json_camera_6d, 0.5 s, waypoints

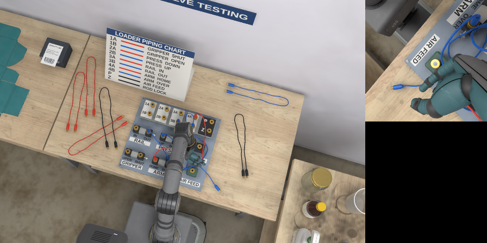R 82 189 1838, 75 60 28, -54 31 78, 6, tips 13 26 104, 13 53 105, 6 36 62. Base. Camera 1957, 2 -29 -96
{"arm": {"position": [0.082, 0.189, 1.838], "rotation": [-0.378, 0.740, -0.557, -0.542, 0.311, 0.781], "gripper": 0.006, "thumb": [0.013, 0.026, 0.104], "index": [0.013, 0.053, 0.105], "middle": [0.006, 0.036, 0.062]}, "base": [0.000, 0.000, 0.000]}

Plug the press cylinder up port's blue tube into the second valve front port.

{"arm": {"position": [0.120, 0.226, 1.839], "rotation": [0.181, 0.546, -0.818, -0.764, 0.602, 0.232], "gripper": 0.006, "thumb": [0.013, 0.026, 0.104], "index": [0.013, 0.053, 0.105], "middle": [0.006, 0.037, 0.062]}, "base": [0.000, 0.000, 0.000]}
